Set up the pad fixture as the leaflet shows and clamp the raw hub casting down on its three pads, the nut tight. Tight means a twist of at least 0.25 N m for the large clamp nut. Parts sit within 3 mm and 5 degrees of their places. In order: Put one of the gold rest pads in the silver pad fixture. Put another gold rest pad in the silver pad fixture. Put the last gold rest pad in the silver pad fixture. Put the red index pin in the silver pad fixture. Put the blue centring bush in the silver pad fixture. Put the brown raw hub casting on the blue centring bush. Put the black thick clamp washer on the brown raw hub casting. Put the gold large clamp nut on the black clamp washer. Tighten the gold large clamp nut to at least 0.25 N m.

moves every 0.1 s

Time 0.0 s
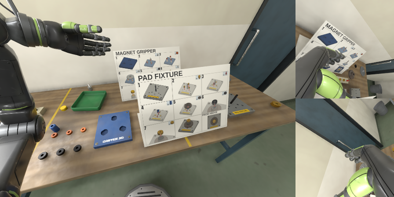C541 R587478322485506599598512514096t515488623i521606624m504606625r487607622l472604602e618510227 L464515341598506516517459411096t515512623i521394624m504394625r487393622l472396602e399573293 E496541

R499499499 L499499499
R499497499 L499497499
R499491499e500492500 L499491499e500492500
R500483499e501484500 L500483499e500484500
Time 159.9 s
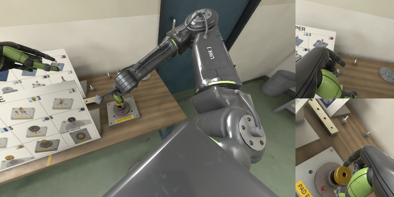C551 R462605330501600499426501568030t515516624i515578626m507544568r490541558l478540554e542528343 L419547325557568546563500422040t515491624i515415625m506457574r490460566l478461559e378549222 E461551

R502498499500450501500t500499500m500499507r500499503l501499505e540499496
R501499500500459501500m500500505r500500502l501499504
R500498500500468501500r500501504l501499504e511491495
R500498499499472501500r500500504l500500502
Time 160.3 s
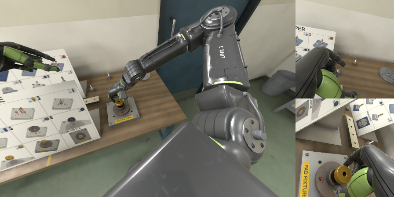C551 R462605331501600500401501516030t515515624i515578626m507543574r490541563l479539558e554526342 L419547326557568546563500422040t515491624i515415625m506457574r490460566l478461559e378549222 E461551

R499498499500474501500l500500502e503502500
R499498500500474501500e504519505
R500499500500473500500r500499501e506531508
R501499499500472500500r500499501e503535508
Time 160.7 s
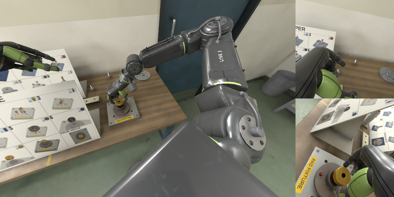C551 R462605331501600500403501477030t515515624i515578626m507543574r490540565l478539560e556532343 L419546325557568546563500422040t515491624i515415625m506457574r490460566l478461559e378549222 E461551

R501499499500469501500e498538508
R500499499500462501500e488536508
R500500499500456500500
R500500499500451500500
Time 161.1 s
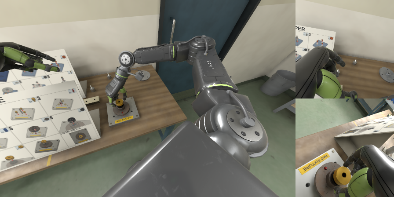C551 R462605331500600500433500426030t515515624i515578626m507543574r490540566l478539560e551547346 L419547325557568546563500422040t515491624i515415625m506457574r490460566l478461559e378550222 E461551

R500499499500448500500e455509504
R500499499500447500500
R500499499501448500500e450502497
R501501499501448500500e452497494
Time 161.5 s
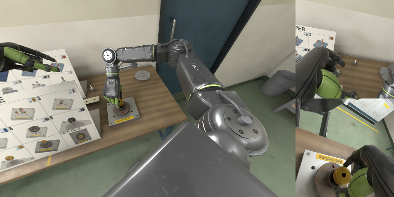C551 R462604330500600499505499400030t515515624i515578626m507543574r490540566l478539560e533548347 L419546325557568546563500422040t515491624i515415625m506457574r490460566l478461559e378548222 E461551

R501498499501451500500 Le500499500
R500497499501470499500
R500500500501489499500
hold
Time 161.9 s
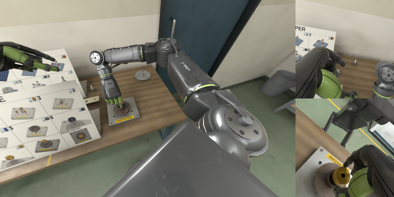C551 R462605331500600499541499409030t515515624i515578626m507543574r490540566l478539560e521548345 L419547325557568546563500422040t515491624i515415625m506457574r490460566l478461559e378549222 E461551

hold
hold
hold
R501499499501502500500t500505500i500494500
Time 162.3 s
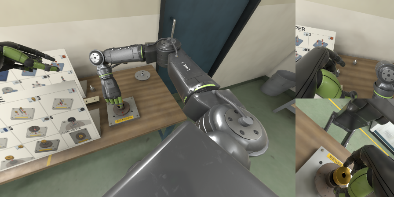C551 R462605331500600500541500409030t515516624i515578626m507543574r490540566l478539560e521548345 L419547325557568546563500422040t515491624i515415625m506457574r490460566l478461559e378549222 E461551

R501499499501503500500
R501499499500504500500t500505500i500494500
R501499499500504500500t500504500i500494500
R501499499500505500500t500504500i500499500
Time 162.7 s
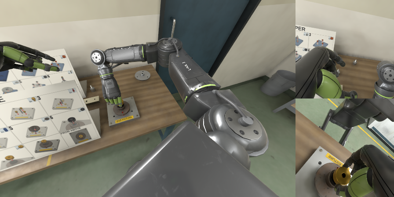C551 R462605331500600500535500406022t515520624i515572626m507543574r490540566l478539560e522548345 L419547325557568546563500422040t515491624i515415625m506457574r490460566l478461559e378549222 E461551

R501499499500509500500t501500500i500497500
R501499499500525500500t501505499i501492498l500500499
R502499499500542500500t501511498i501487497m500500497r500500497l501500497e534500506
R502499500500550501500t501515497i502484496
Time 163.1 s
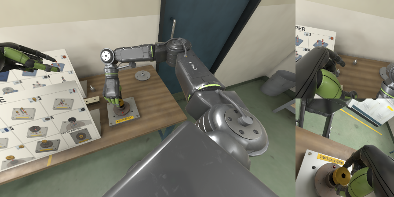C551 R462606330501600500491500400021t514521624i515570625m507544572r490540564l479539558e531549347 L419547325557568546563500422040t515491624i515415625m506457574r490460566l478461559e378550222 E461551

R502499500500551501500i502486497m500500497r500500497e545496502
R501499499500552501500t503515497i502485497m500500497r500500497l501500497
R501499499500551500500m500500497e542489496
R501498499500546500500m500500497r500500497
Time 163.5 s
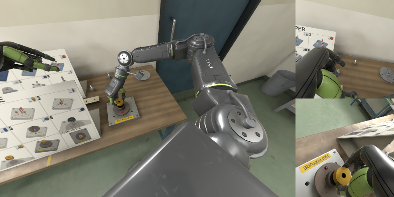C551 R462605331501600500425501434020t513522624i515571626m507544568r490540561l479539555e549545346 L419546325557568546563500422040t515491624i515415625m506457574r490460566l478461559e378549222 E461551

R501499499500542500500m500500497r500500497l500500498e524481494
R502499498500539501500
R502499498501535500500i502484496m500500497r500501498l500501498
R502499498500532500500e506489497
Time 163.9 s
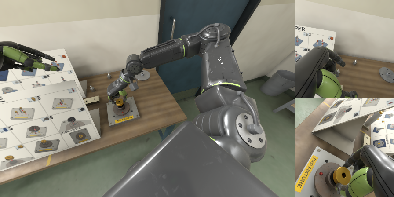C551 R462605331500600500401500484020t514522624i515571626m507544565r491540558l479540553e557537344 L419547325557568546563500422040t515491624i515415625m506457574r490460566l478461559e378549222 E461551

R502499498500531500500
R502499497500532499500t504513497m500501498r499501499l500501499
R501499497501532499500
R501499498501534500500
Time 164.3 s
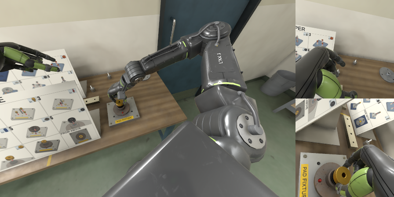C551 R462605331500600500405500531020t514523624i515571626m507545563r490541557l479541552e557536343 L419547325557568546563500422040t515491624i515415625m506457574r490460566l478461559e378549221 E461551

R501499498501539500500r500501499l500501499
R501499498501544499500e463497504
R501499498500548499500
R500499498500551499500r500502499
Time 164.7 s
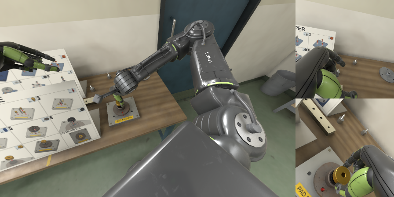C551 R462605331499600499446501584020t515523624i515571626m507545563r490542556l478542551e544535345 L419547325557568546563500422040t515491624i515415625m506457574r490460566l478461559e378549222 E461551

R500499498501552499500e444496498
R500498498501550499500
R500498498501534499500
R500498498501514499500
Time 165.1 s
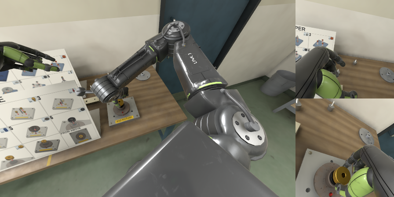C551 R463605331500600500501500600020t515522624i515571626m507545563r490543556l478542551e525535344 L419547325557568546563500422040t515491624i515415625m506457574r490460566l478461559e378549222 E461551

R501498499
hold
hold
hold
R500499499500497500500t501508499i500490498
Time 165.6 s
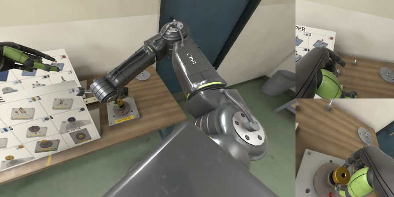C551 R462605331500600500502500600020t516522624i515571626m507545563r490543556l478542551e523535344 L419547325557568546563500422040t515491624i515415625m506457574r490460566l478461559e378549222 E461551

R500499498500492500500t500501500i500498500
R500499498500475500500t500498500i500502500e523496504
R501499498500458500500t500496500i501503500
R502499498500450500500t500493500i501506500m500500502r500499501l500499501e551501504
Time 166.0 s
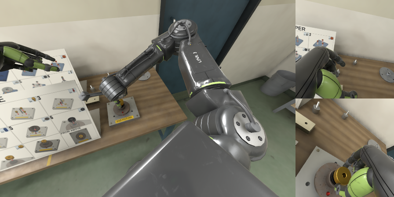C551 R462605331500600500475500597023t516521624i515573626m507545563r490543556l478542551e533535345 L419547325557568546563500422040t515491624i515415625m506457574r490460566l478461559e378549222 E461551

R502499499499449500500i501505500m500499506r500499502
R502498499499449501500t499497500r500498506l501498505
R501499500500451501500i500501499m500500506r500499504l500499504e541499495
R501499500500458501500m500500506r500498507l501498504
